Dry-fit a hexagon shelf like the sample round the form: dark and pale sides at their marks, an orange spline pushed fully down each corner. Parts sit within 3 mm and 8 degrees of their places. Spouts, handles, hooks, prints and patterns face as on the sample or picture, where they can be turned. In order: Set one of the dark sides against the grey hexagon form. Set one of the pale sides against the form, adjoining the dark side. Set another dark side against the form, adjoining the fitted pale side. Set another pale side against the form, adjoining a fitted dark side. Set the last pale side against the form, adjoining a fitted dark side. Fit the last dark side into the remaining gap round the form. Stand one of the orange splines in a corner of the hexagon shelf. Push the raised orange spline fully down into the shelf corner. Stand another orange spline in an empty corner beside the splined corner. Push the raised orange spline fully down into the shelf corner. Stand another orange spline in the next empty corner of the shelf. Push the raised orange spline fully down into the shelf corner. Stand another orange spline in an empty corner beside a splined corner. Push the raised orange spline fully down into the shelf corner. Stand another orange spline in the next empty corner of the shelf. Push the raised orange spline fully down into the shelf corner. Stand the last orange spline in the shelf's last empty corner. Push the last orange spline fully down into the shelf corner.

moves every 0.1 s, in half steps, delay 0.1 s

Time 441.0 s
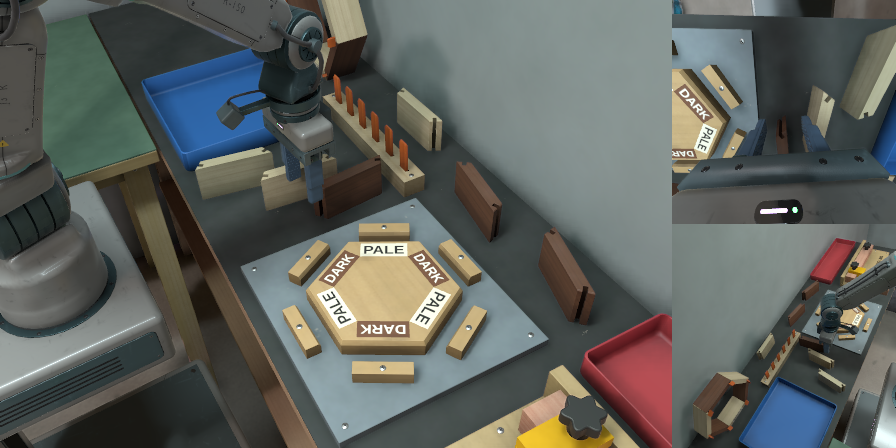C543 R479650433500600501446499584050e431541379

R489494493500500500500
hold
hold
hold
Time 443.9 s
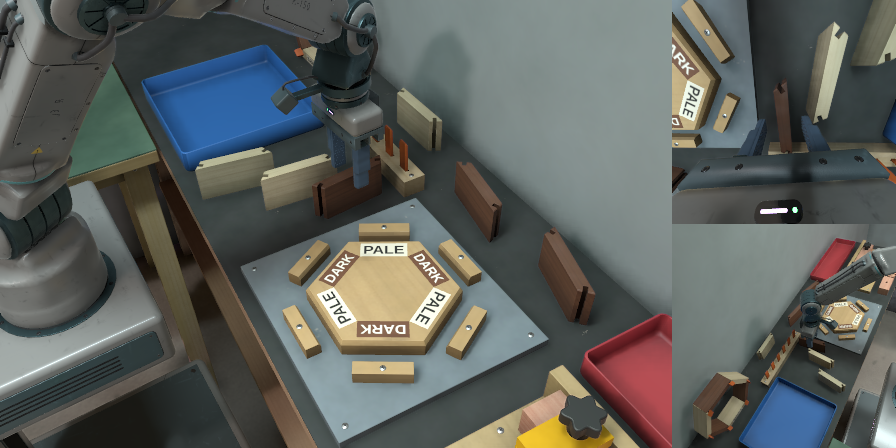C543 R496654442500600500446500584050e448549382

R498520500
hold
R500502500
hold
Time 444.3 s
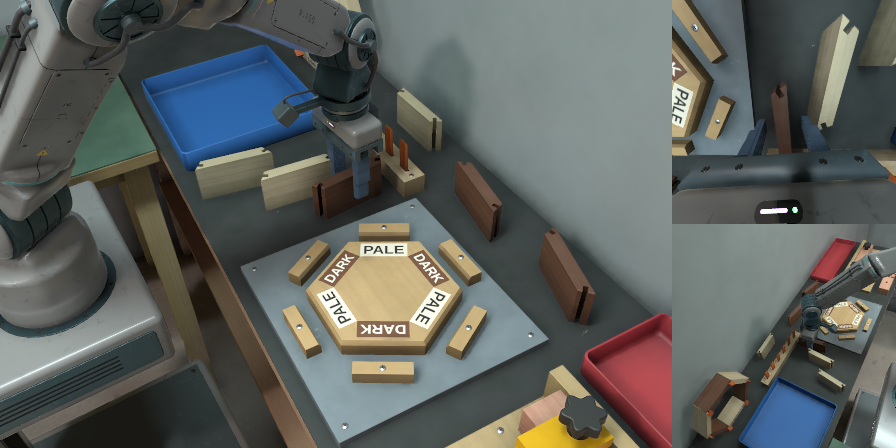C543 R495658442500600500446500584050e451551382

R500500500500500500460
R500500500500500500460
R500500500500500500462
hold
hold
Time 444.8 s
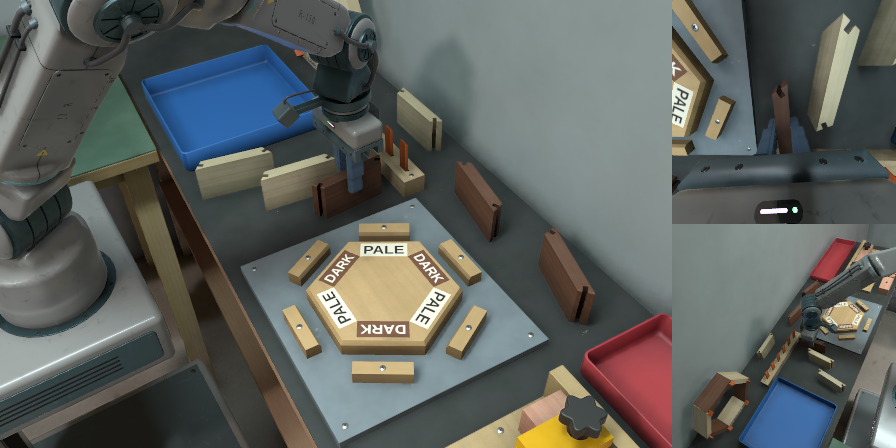C543 R495658442500600500446500584017e451551382

hold
R500490500
R500476500
R500448500e468478499
R502422500e456470500
R500406500
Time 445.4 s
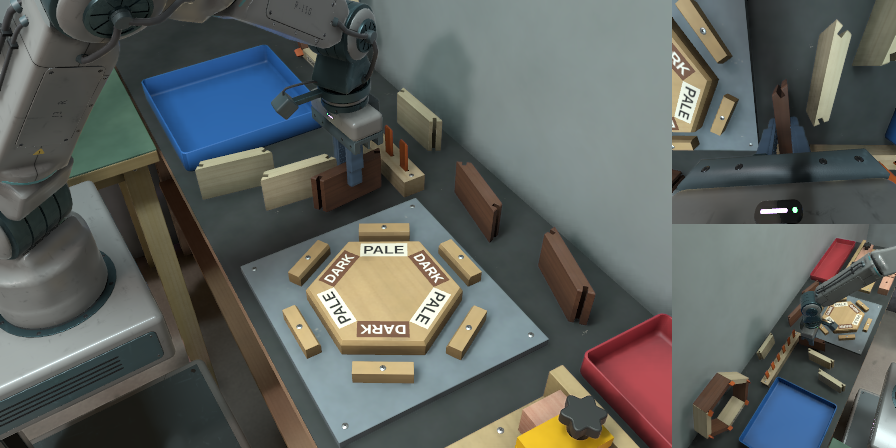C543 R495652442500600500446500584017e448549382

R500410496500498500500
R495434484500494500500
R489462465500488500500
R482484434500478500500
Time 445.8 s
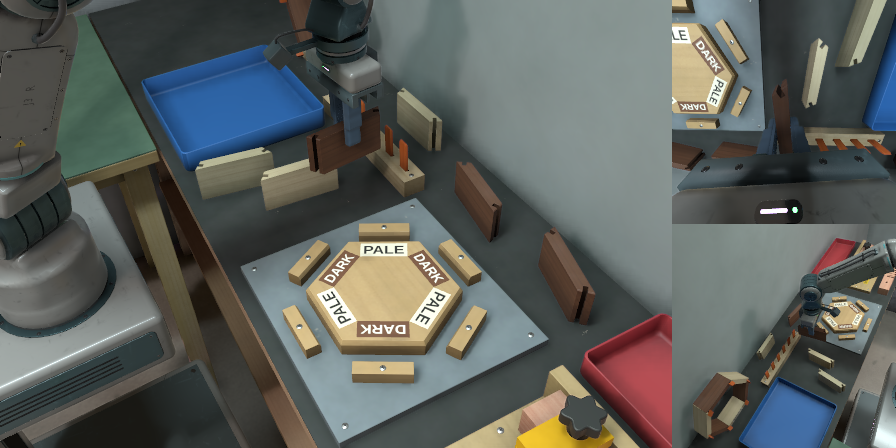C543 R495636441501600500445500584017e438543381

R474494405500470500500
R468498385500464502500
R466500383500462502500
R469500395500468500500
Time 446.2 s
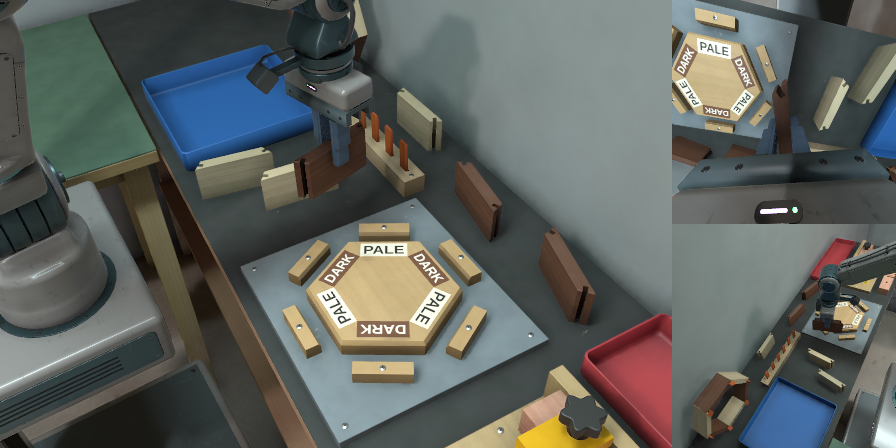C543 R491633426501600500432500573017e426541371

R475502418500474500500
R486512449498484502500
R494526475498492502500
R499544494
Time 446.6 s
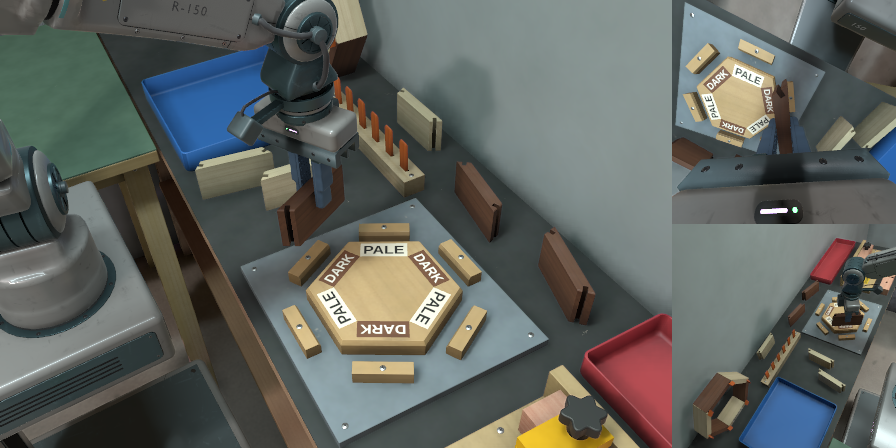C543 R485634405500600501417500556017e416542360

R498554500
R500544500
R500524500
R500510500
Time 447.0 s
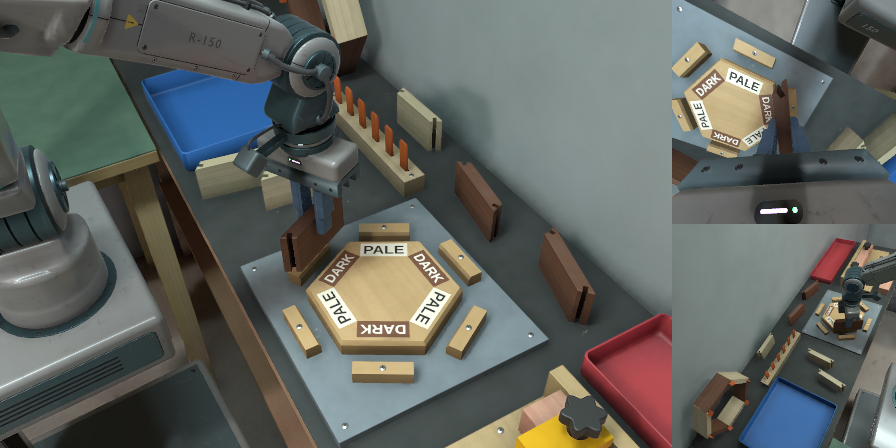C543 R485643404500600500416500555017e421544360

hold
hold
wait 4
R500500498502500498500
R502506496
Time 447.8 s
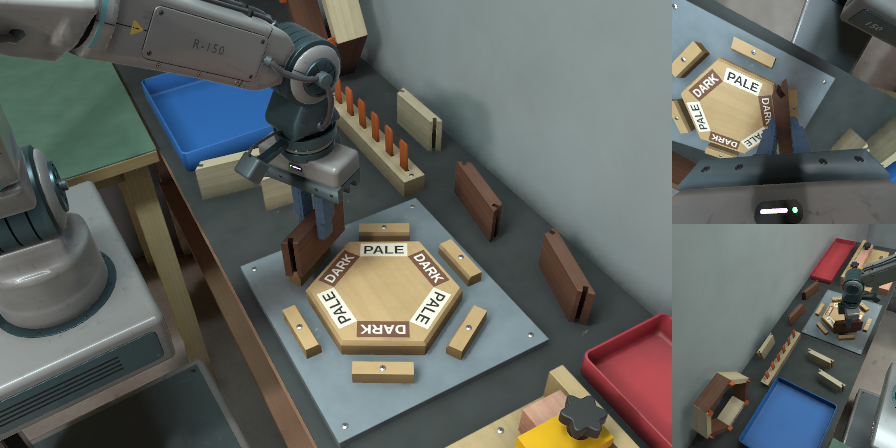C543 R485645404500600500416500555017e421544360

R502520496
R502532500
R500532500
R500526500
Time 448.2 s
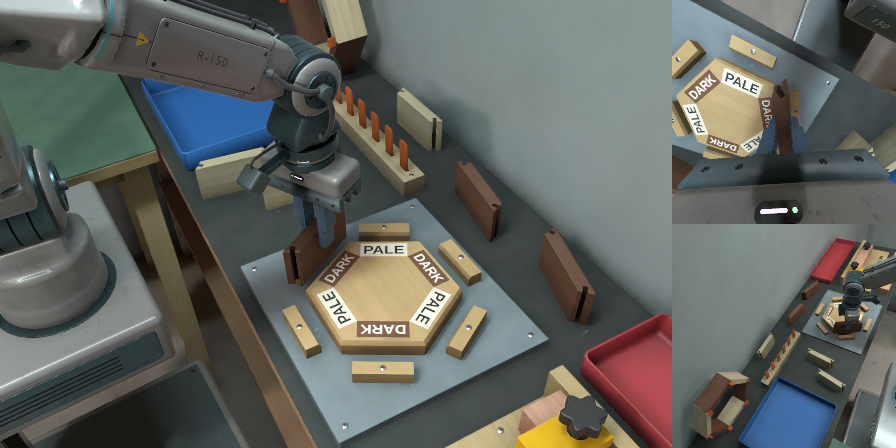C543 R485649403501600501416500555017e423546359

R500522500
R500520500
R500516500
R500510500
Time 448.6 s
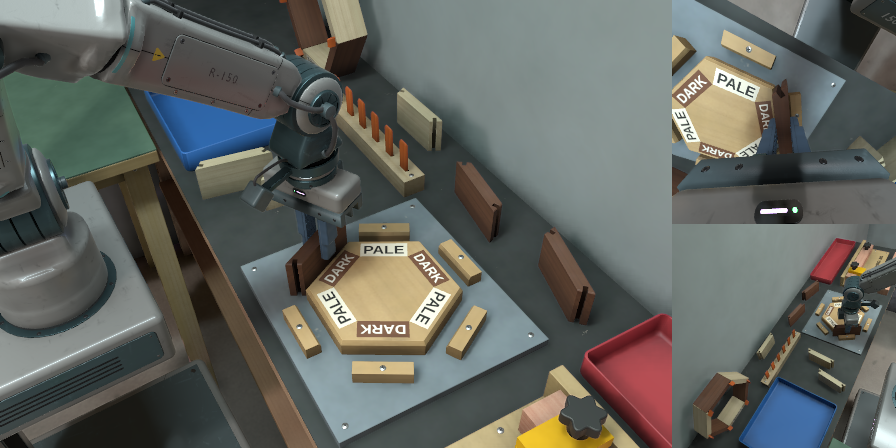C543 R485654403501600501416500555017e426547358

R500504500
R500504500
hold
hold
R500500500500500500500
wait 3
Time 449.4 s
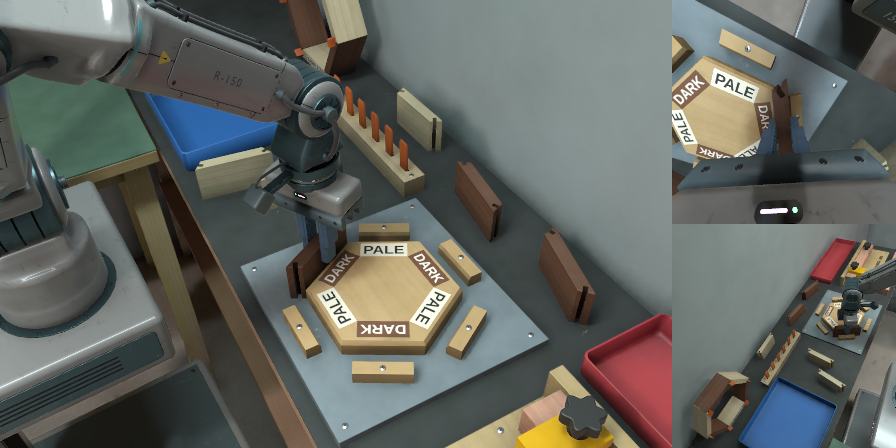C543 R485655403500600500416500555017e427547358

R500500500500500500517
hold
hold
hold
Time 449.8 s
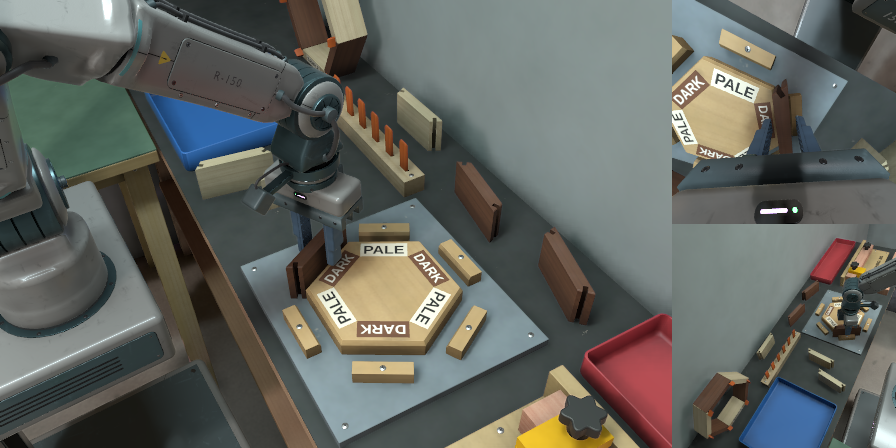C543 R485655403500600500416500555034e427547358

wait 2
R500490500
R500478500502500500516
R500452498
R498434500
R491442509500502500500
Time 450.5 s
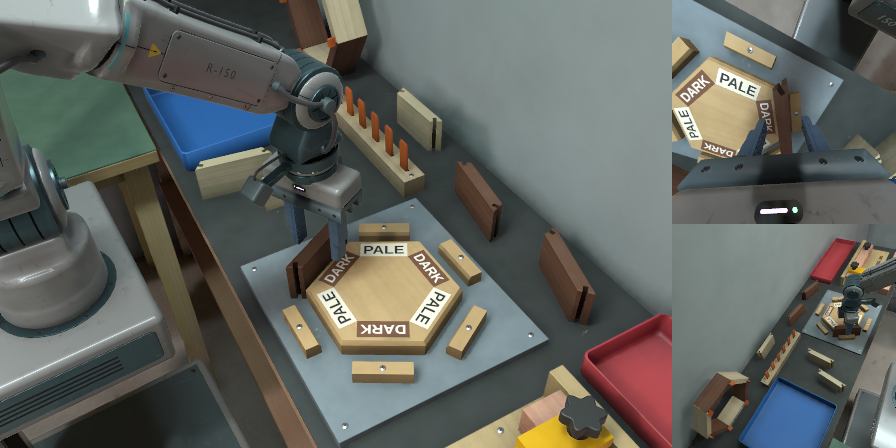C543 R486650403500600501416500555050e424546358

R484466523500508500500
R466486549500520500500
R445494576500530500500
R430498596500538500500
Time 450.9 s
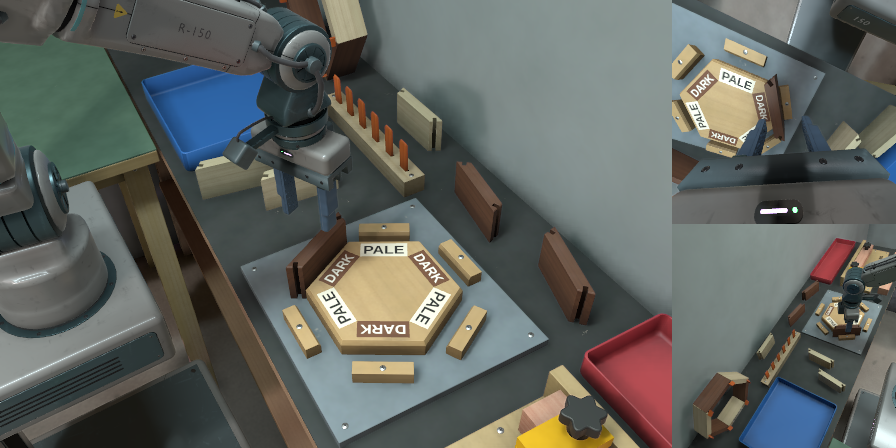C543 R482641408501600501420500560050e418541363

R423498604500540500500
R421500606500542500500e465470581
R421500606502544500500e470478572
R423498606502542502500e474484566
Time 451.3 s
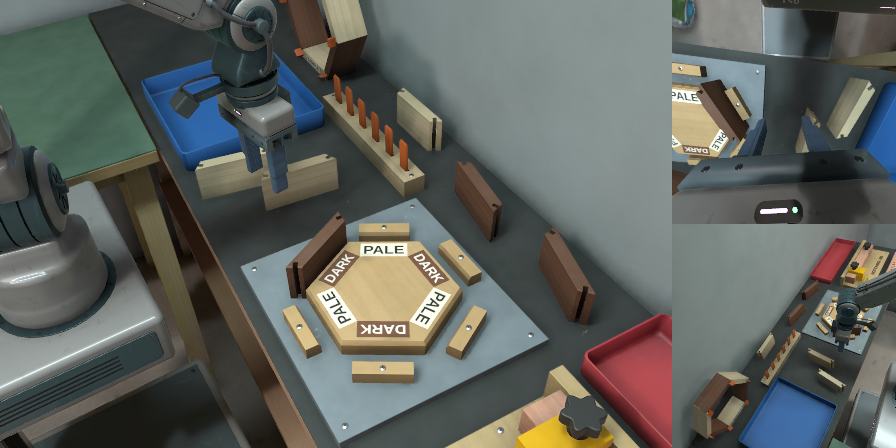C543 R466641429501600500440501580050e410534381

R427500600502540502500e479488562
R441510581502532502500
R457520557502522500500
R477524532502512500500
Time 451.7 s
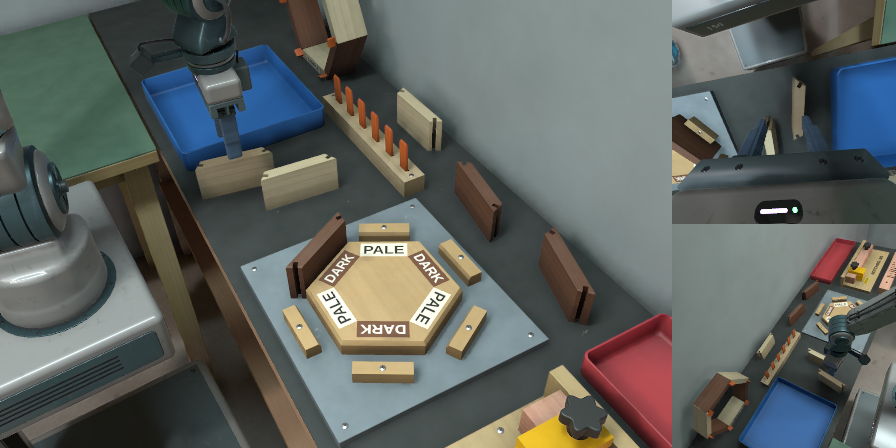C543 R451642449500600500465500594050e405531396

R491520513
R500512502
hold
hold
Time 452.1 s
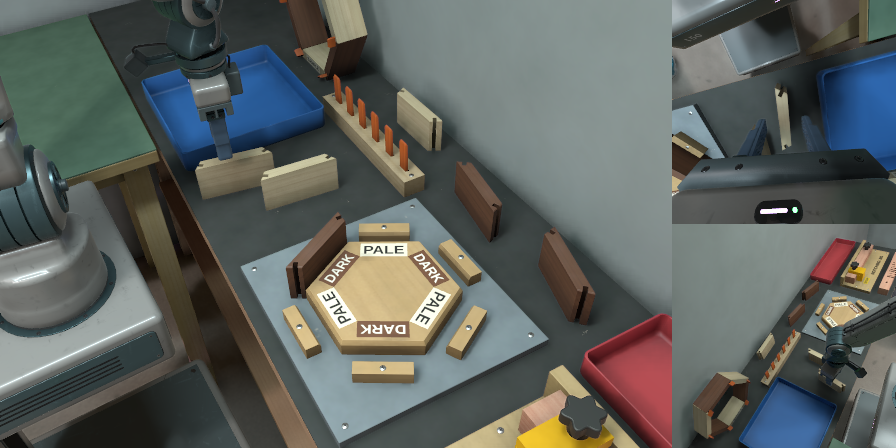C543 R448646453500600501470500595050e402530404

hold
hold
hold
hold
R506502502
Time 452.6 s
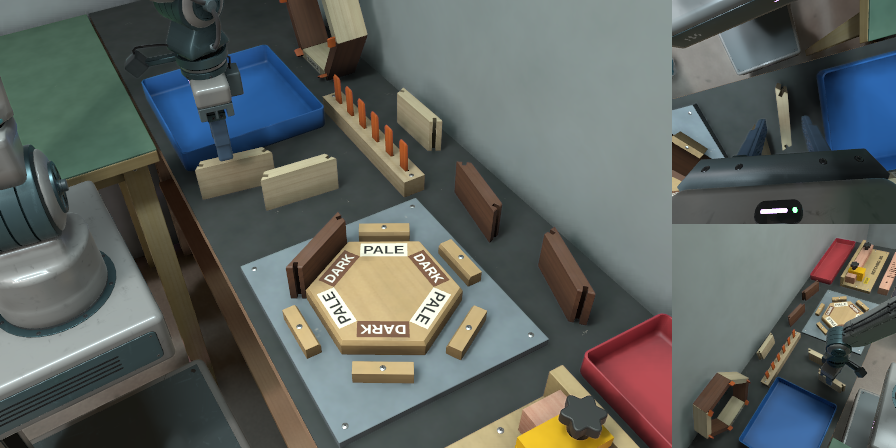C543 R448646453500600501470499595050e402530404

R514506505
R514518505
R510532503
R504544500
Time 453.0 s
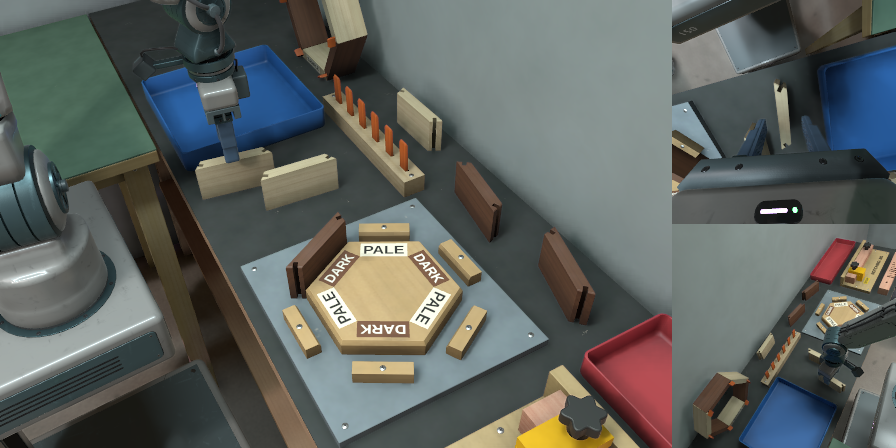C543 R450648454500600501470499595050e400530412

R502546500
R500536500
R500522498
R500510500
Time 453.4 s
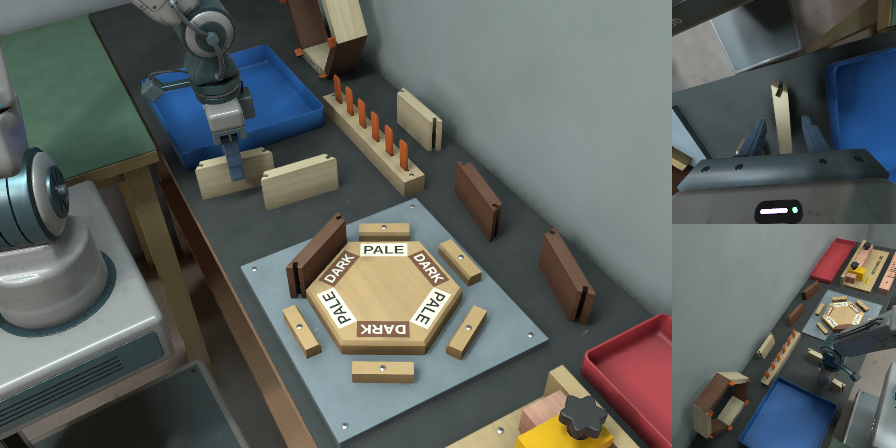C543 R451658454500600501470499595050e398533426

hold
hold
R500498500500500500460
R500500500498500500460
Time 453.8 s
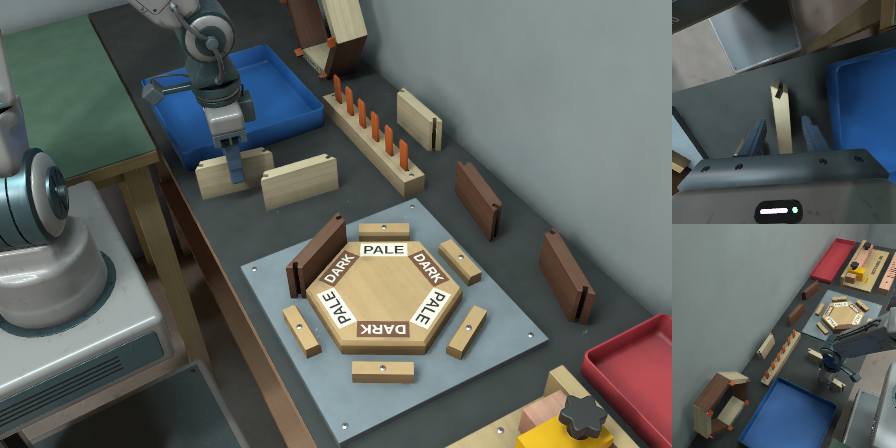C543 R451658454500600501470499595050e398534428

R500500500500500500460
R500500500500500500483
hold
hold
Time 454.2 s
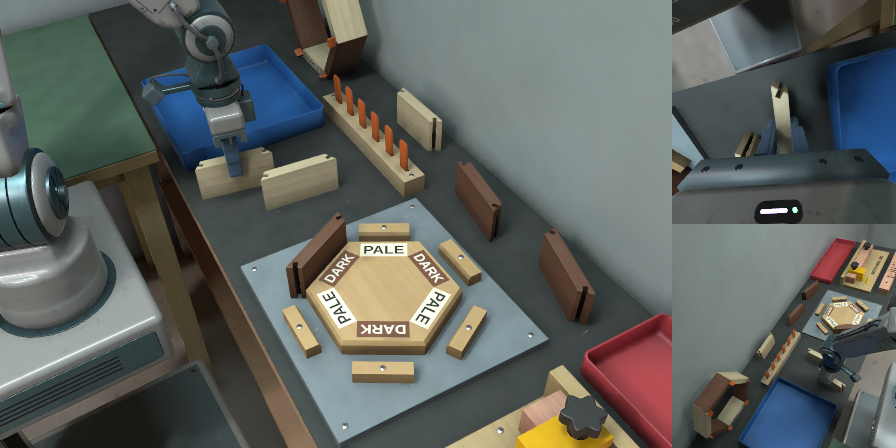C543 R451658454500600500470500595017e398534428

hold
hold
R500492500
R500478500
R500452500
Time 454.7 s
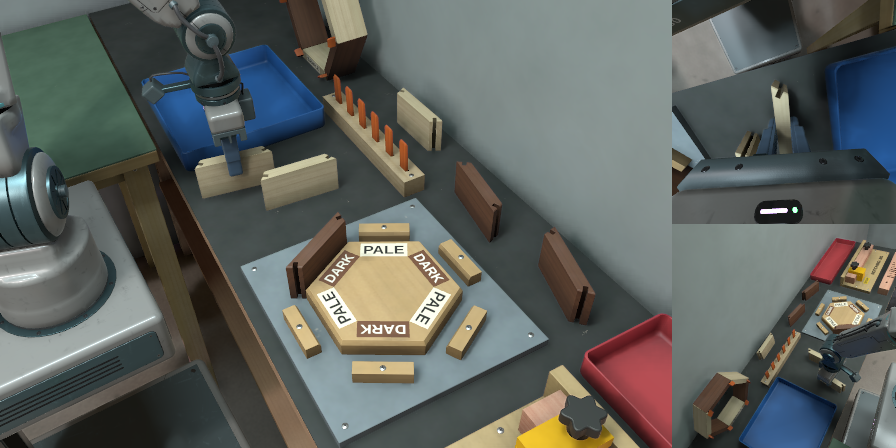C543 R451657454500600500470500595017e398533428

R500426500
R498414498500500502500
R502414496500502502500
R509432487500508500500e544510383
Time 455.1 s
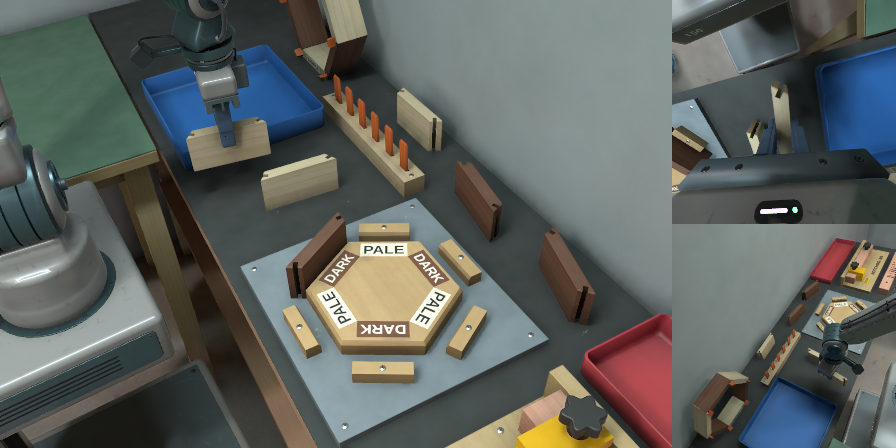C543 R450642454500600501470499595017e402530405

R514456471498516498500e523512418
R523480444498530500500
R535494419500544500500
R543500399500554500500
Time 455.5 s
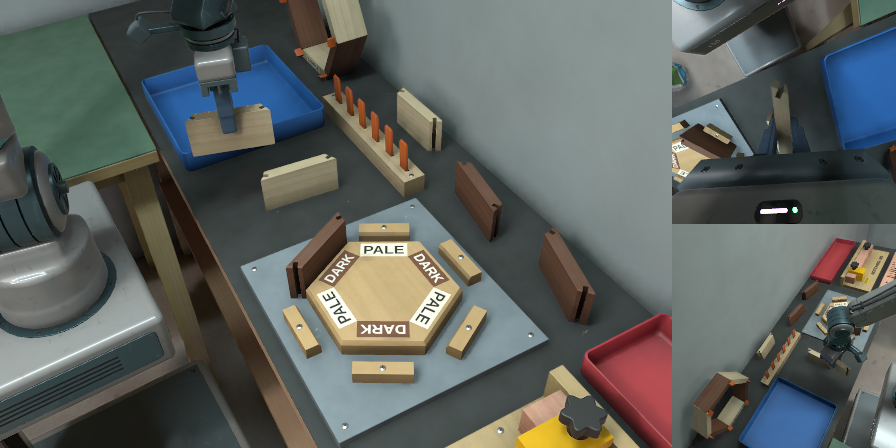C543 R454634446500600500486500599017e408532385

R546500389500558500500e478510448
R548500388500560500500e477508460
R550500386500562500500e476504476
R550500386498562500500e478500494
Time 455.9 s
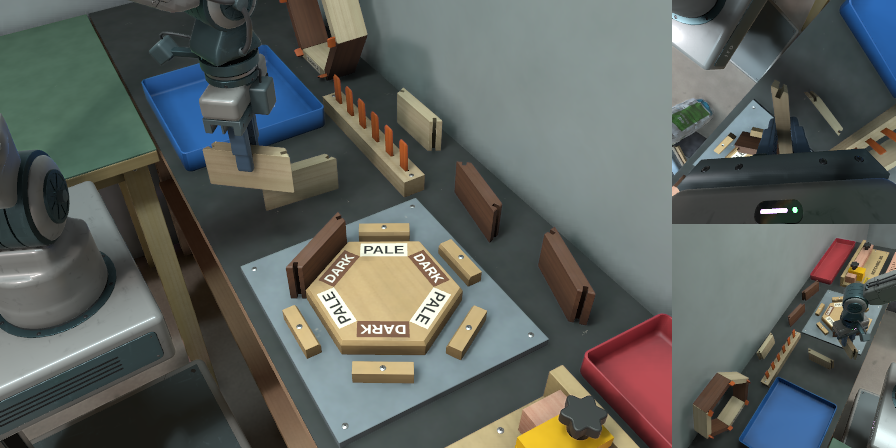C543 R464634423500600501528499596017e404534374

R550502386498562500500e485498507
R550502386498562500500e494494518
R550500388498560500500e506492525
R547498394498558500500e516494521
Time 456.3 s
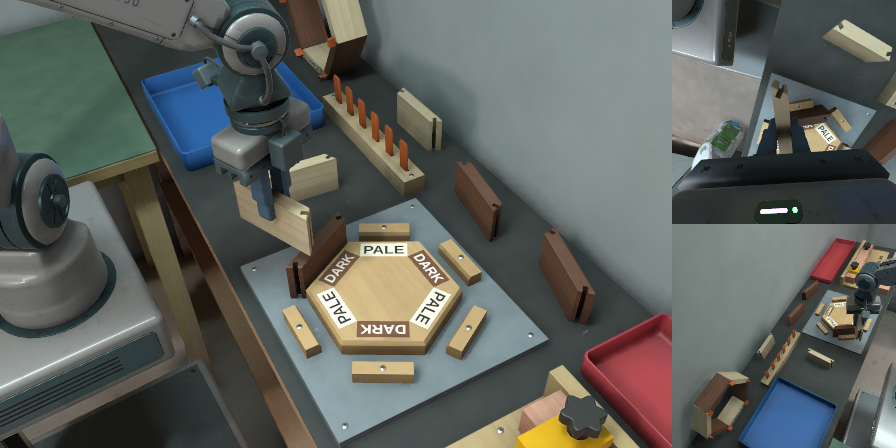C543 R475634399500600500567500574017e400534374

R544500403500552498500
R534504427498538498500
R522508454498524500500
R510514481498512500500
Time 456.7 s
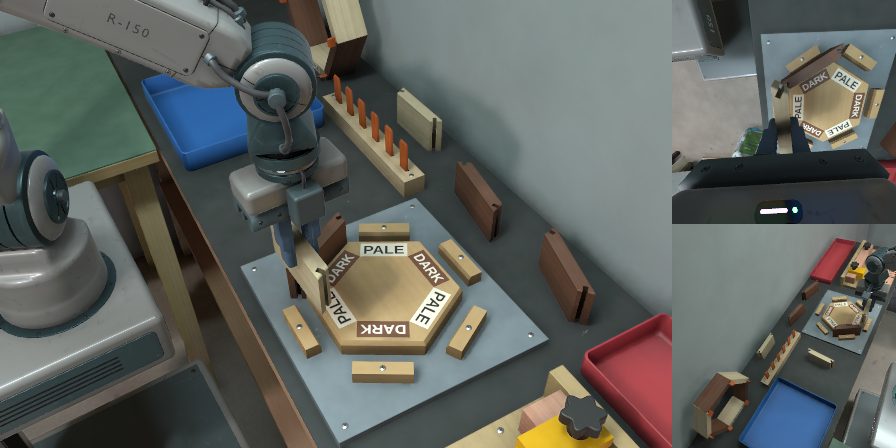C543 R483634381500600500587500549017e404534375

R502516494
R500510500
R502504500500500500500
hold
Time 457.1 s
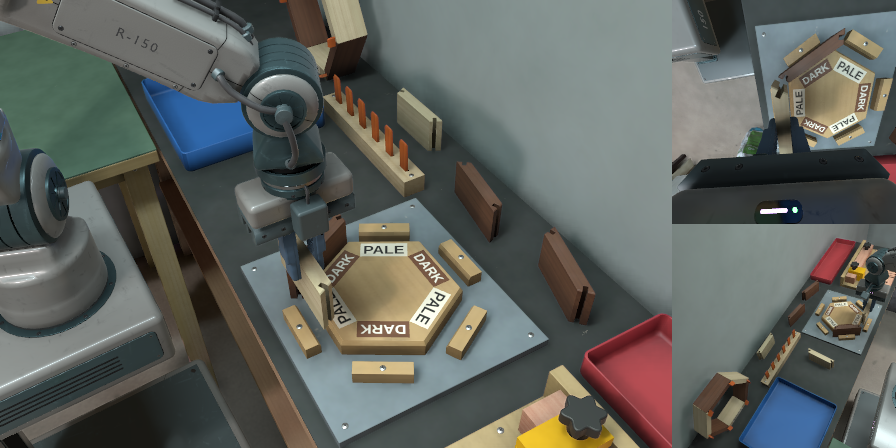C543 R483637379500600500589500545017e407535373

hold
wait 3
R498502502
R498508502502500500500
R500524502
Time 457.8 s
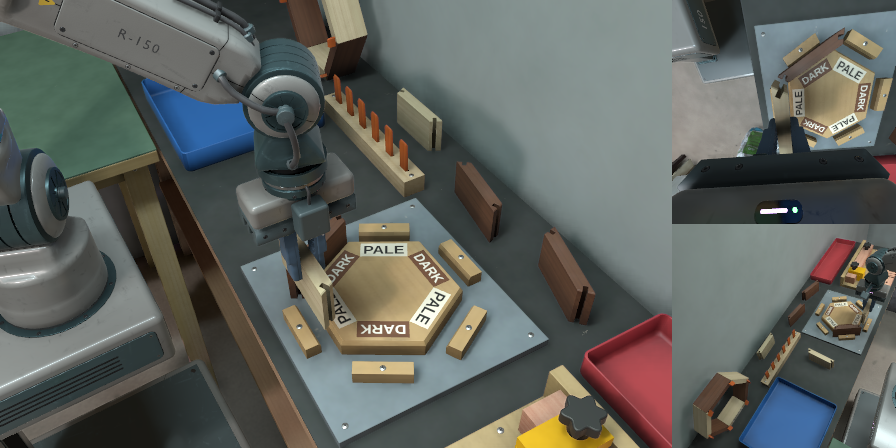C543 R484637379500600500589500545017e407535372

R502542502
R504552502
R502552502
R502542502
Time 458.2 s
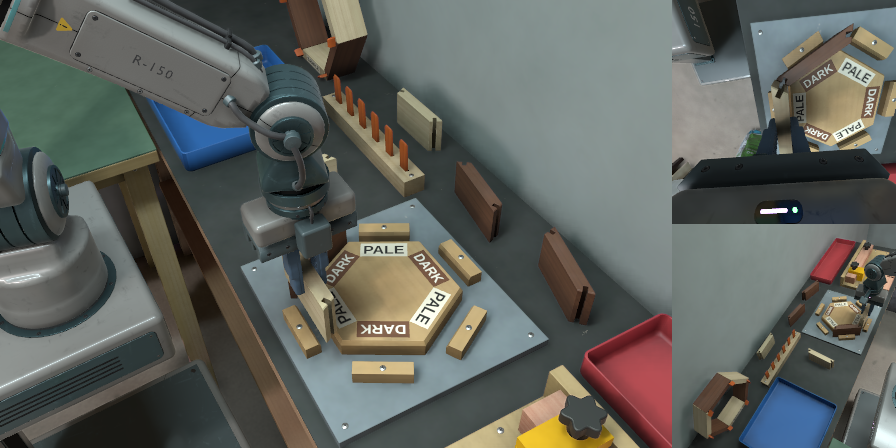C543 R484645380500600501589500545017e411538368

R500532502
R500524500
R500522500
R500518500
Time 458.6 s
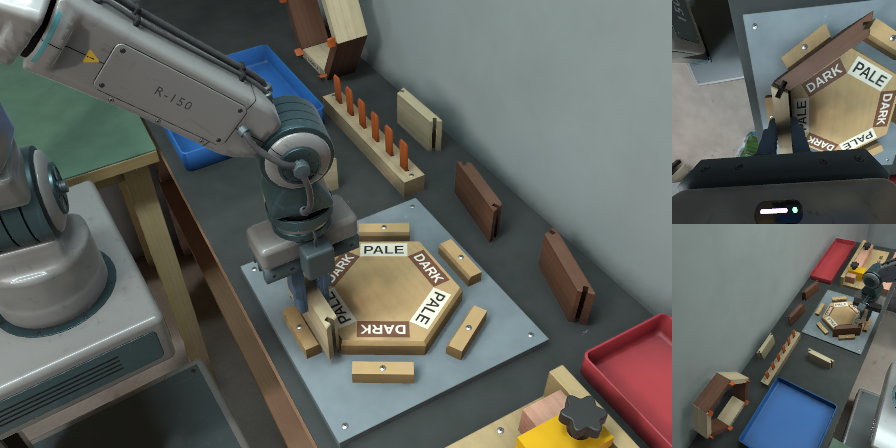C543 R484652380500600501589499545017e416540364

R500512500
hold
R500504500
hold
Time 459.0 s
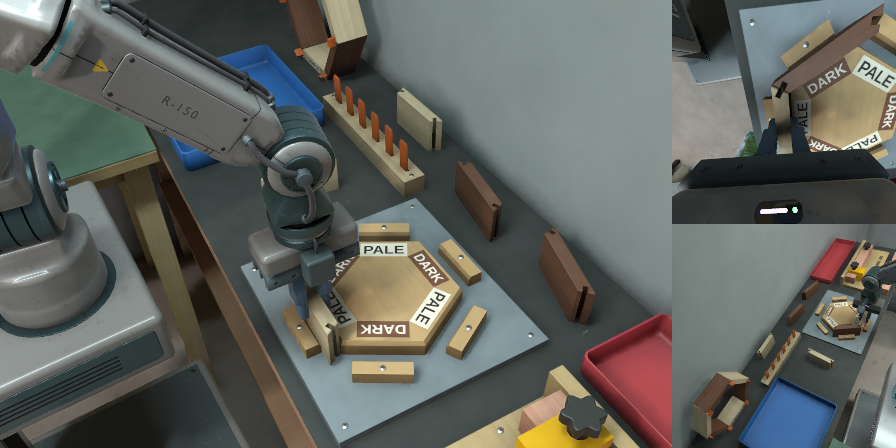C543 R484655380501600500589499545017e417541364

hold
R500500500500500500500
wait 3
R500500500500500500517
hold
hold
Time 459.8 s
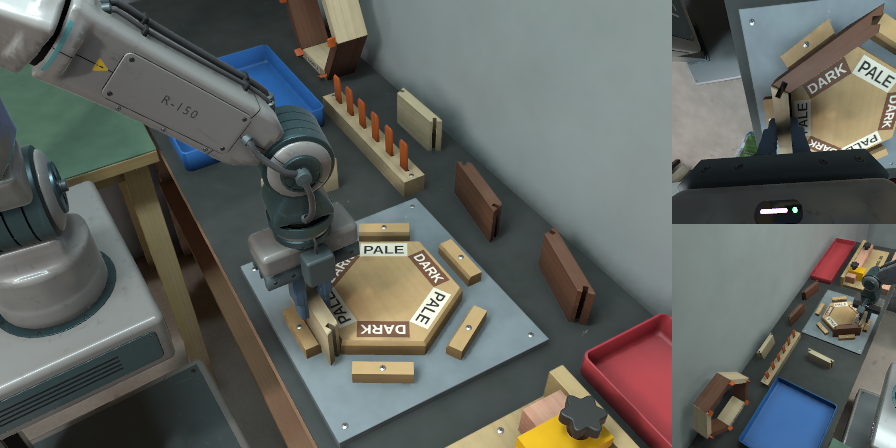C543 R484655380501600500589499545031e417541364

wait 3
R500492500
R500478500502500500516
R500454500
R502438500
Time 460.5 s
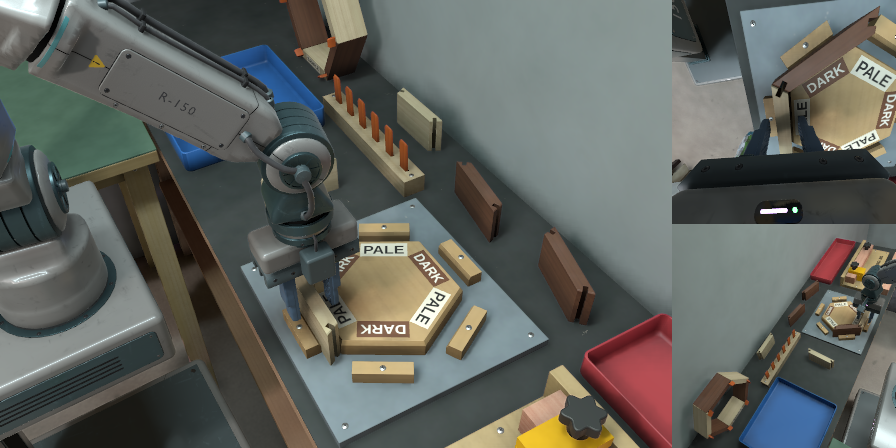C543 R484653380501600501589499545050e416540364

R507446507
R517466517500502500500
R541484538500504500500
R563496560500506500500
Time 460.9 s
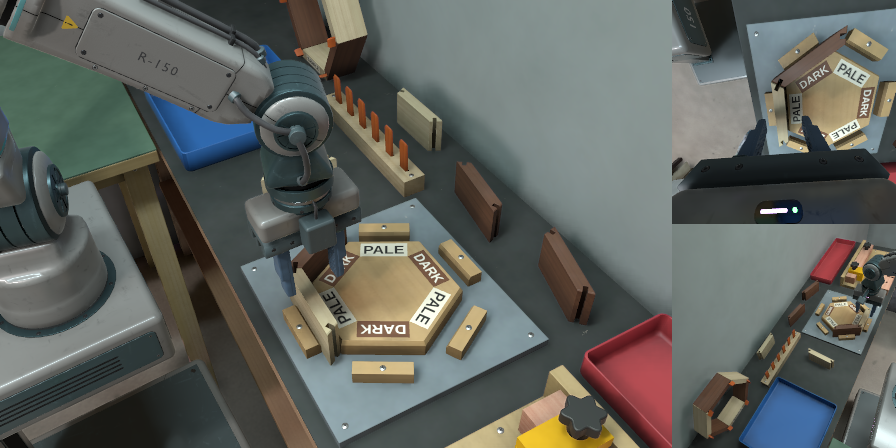C543 R486642381501600501589499545050e411537369

R582502577500508500500
R589502584500508500500
R593500588500508500500
R593502590500508500500
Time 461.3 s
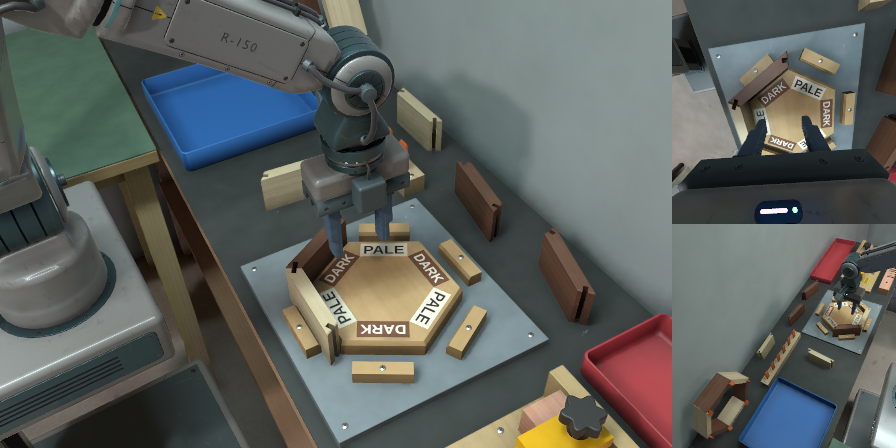C543 R501641396501600501592499540050e428543368

R593502590500508500500
R593500590500508498500
R591500588500510498500
R589502588500508498500
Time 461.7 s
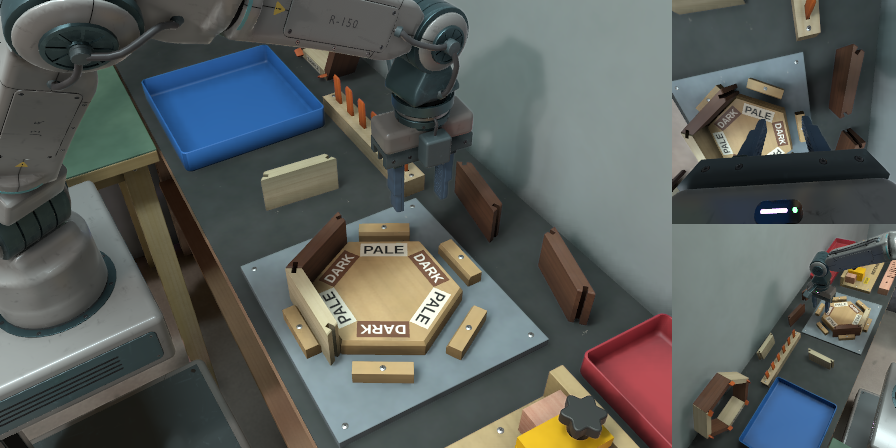C543 R520642415500600501594500535050e449553373

R580510579500506498500e580564545
R565518564500506500500e567560538
R543520540e544542528
R522518520500502498500e521522516
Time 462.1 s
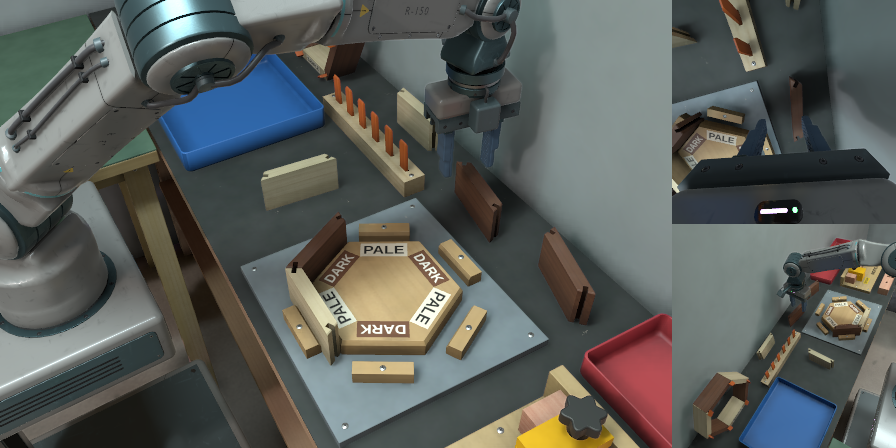C543 R535643430500600501595500530050e466566383

R507512507
hold
hold
hold
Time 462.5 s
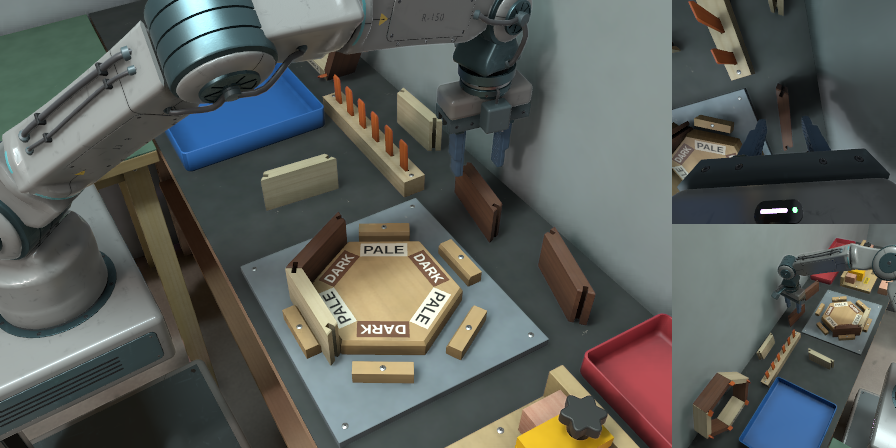C543 R540646434500600501596499528050e469569385

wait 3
R503500492
R505504486
R505518486
R503532490
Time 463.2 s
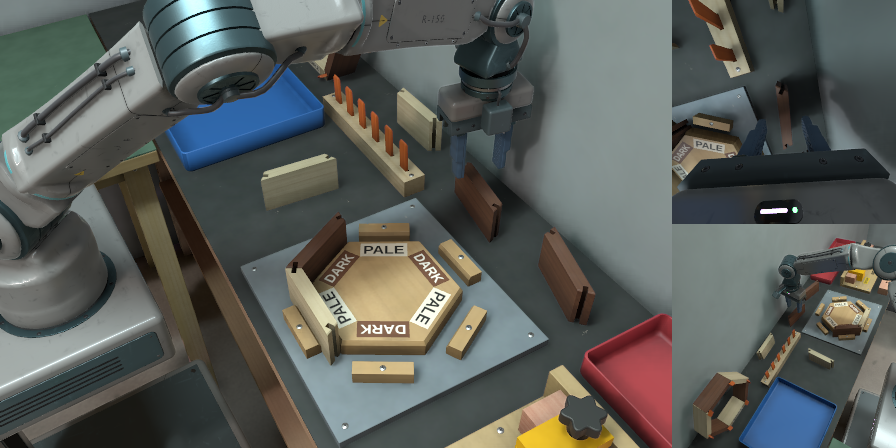C543 R540646433501600501596499528050e469569384

R501544494e515524487
R500546498500498500500e518530481
R502536500e515524487
R500520500500500500500
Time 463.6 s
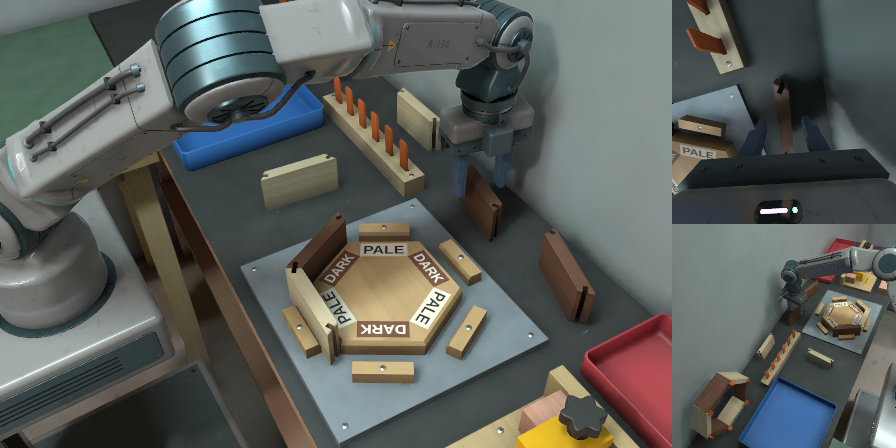C543 R541654431500600501596499529050e471573382

R500508500
R500502500
hold
R500498500500500500460
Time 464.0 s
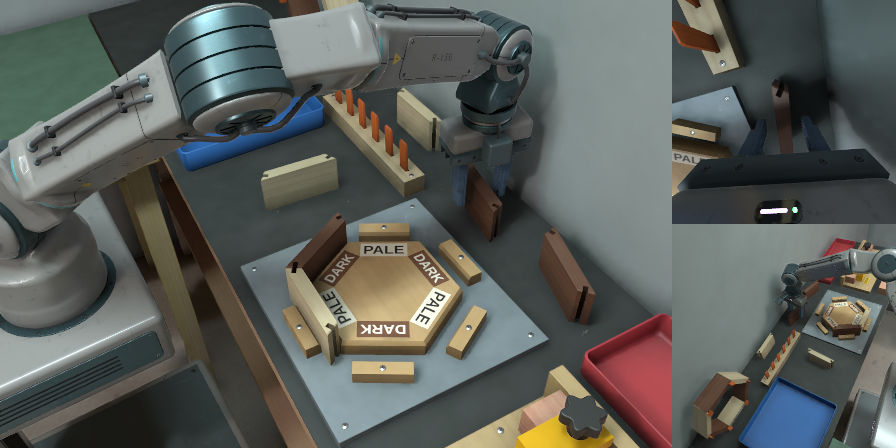C543 R541657431500600501596499529050e472575381

R500500500500500500460
R500500500500500500468
hold
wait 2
R500492500
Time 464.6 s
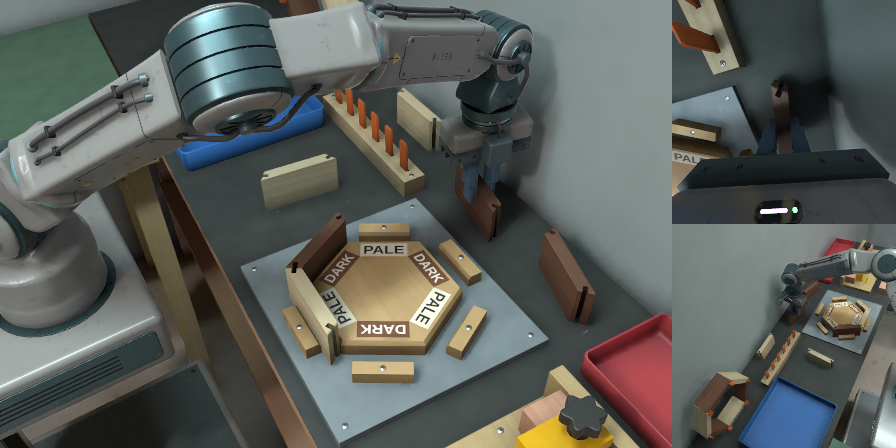C543 R541657431500600501596499529017e472575381

R500480500
R500452500
R500428500
R500410500
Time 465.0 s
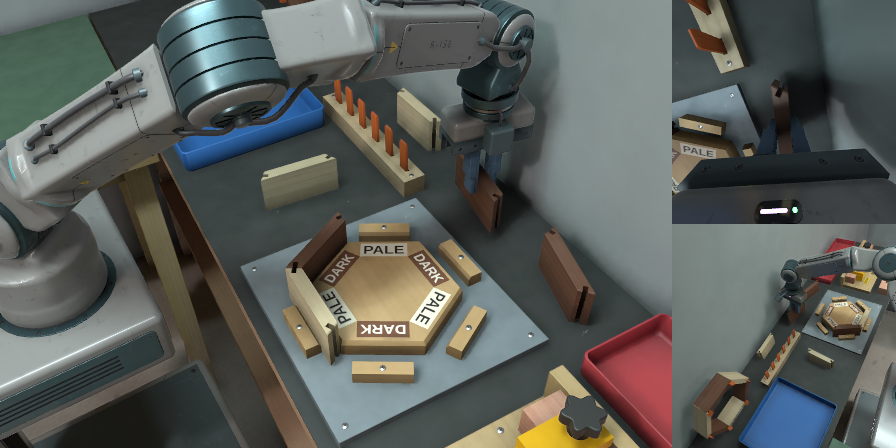C543 R541651431500600501596499529017e471573381

R498412496
R493434487500494500500
R484460473500486500500
R471482445500470500500
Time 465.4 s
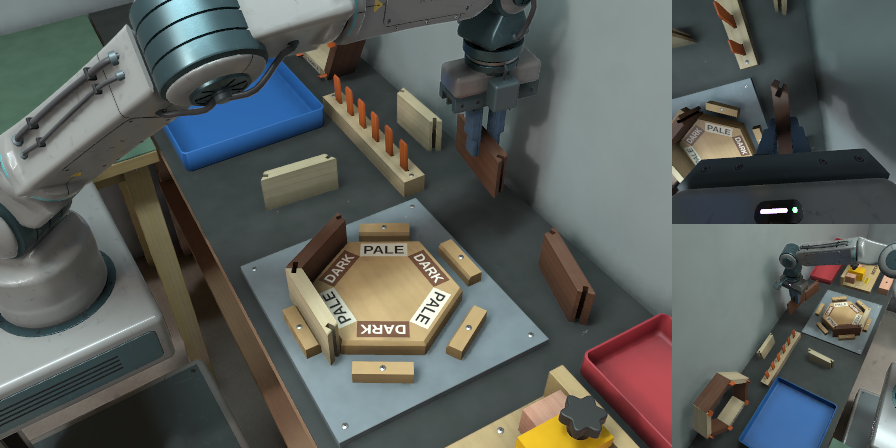C543 R540635430500600501595499532017e467567382

R456492422500458500500
R446498403500450500500
R441500397500446502500
R439500394500444502500
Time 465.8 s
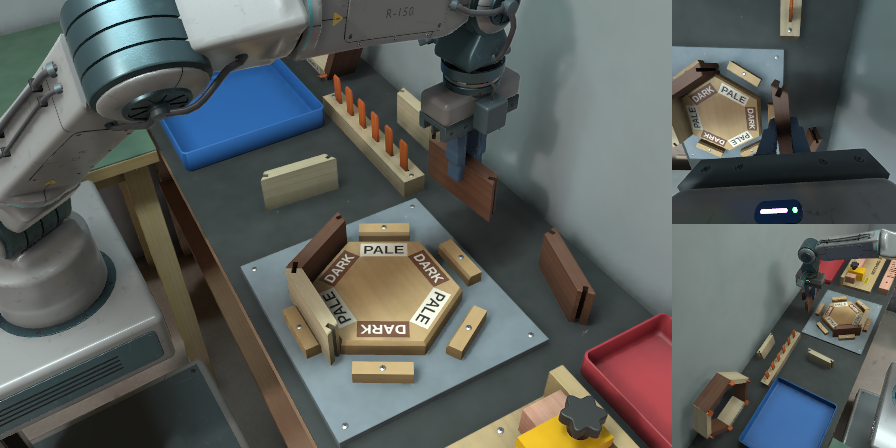C543 R531633413501600501581499559017e457562369

R439500394500442500500
R437500394500442500500
R439498394500442500500
R441498395500444502500
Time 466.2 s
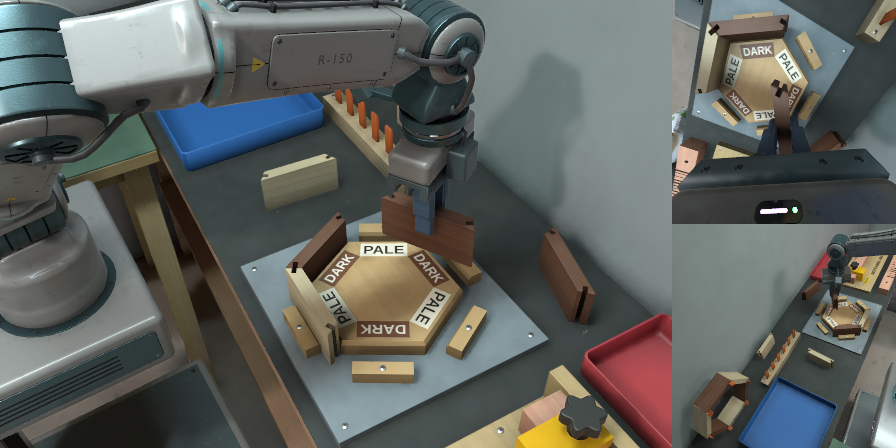C543 R518634390501600501549498587017e442559353

R441500397500446502500
R447502409498452500500
R458502428498460500500e446518453
R474508456500474500500e469520467
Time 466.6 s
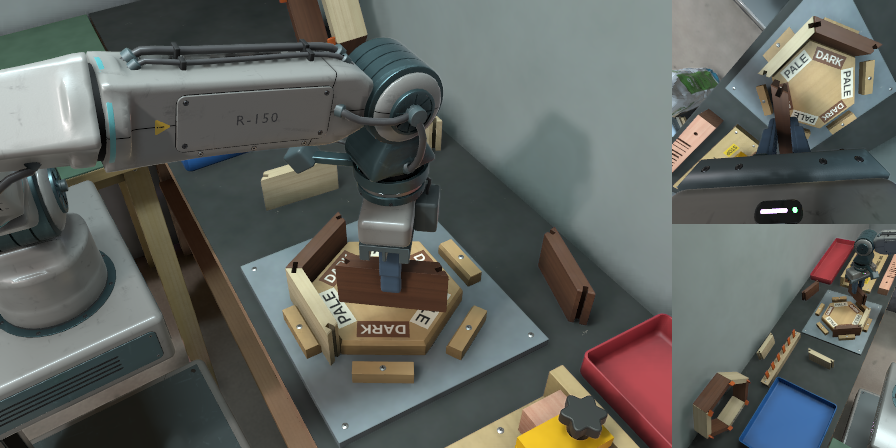C543 R506634370501600501515499599017e426560340

R488514477500486502500
R497510492
hold
hold
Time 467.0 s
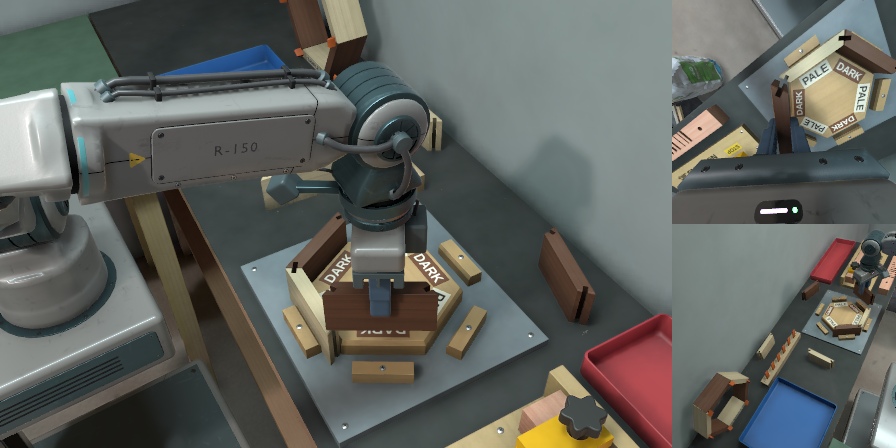C543 R504636365500600500505500600017e422563335

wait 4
R502502502
R502508504
R502526504
R500544504
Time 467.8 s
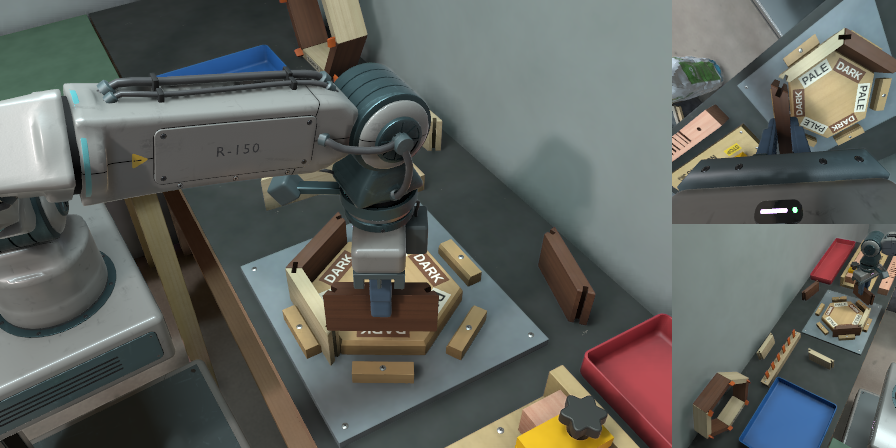C543 R504636366500600500506500600017e423563335

R500554504
R500554504
R500544502
R500534502
